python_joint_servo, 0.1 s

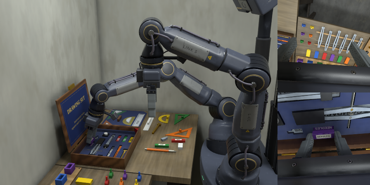R joints -17 59 8 50 -35 68 39, 667 -46 41, 25 -4 -97, 15 99 0, 43. L joints -4 5 4 62 -22 114 -1, 375 322 345, 0 0 -100, 0 100 0, 110. Torso joints 333. Base. Camera 341 1212 695, 8 -94 -33, -100 -8 -3
right.servo_j([-0.294, 1.034, 0.134, 0.877, -0.615, 1.185, 0.682])
right.gripper.move(0.043)
left.servo_j([-0.069, 0.083, 0.067, 1.086, -0.387, 1.993, -0.021])
left.gripper.move(0.110)
torso.move(0.333)
base.move(0.000, 0.000, 0.000)

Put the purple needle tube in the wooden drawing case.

right.servo_j([-0.291, 1.038, 0.133, 0.886, -0.616, 1.172, 0.685])
right.gripper.move(0.035)
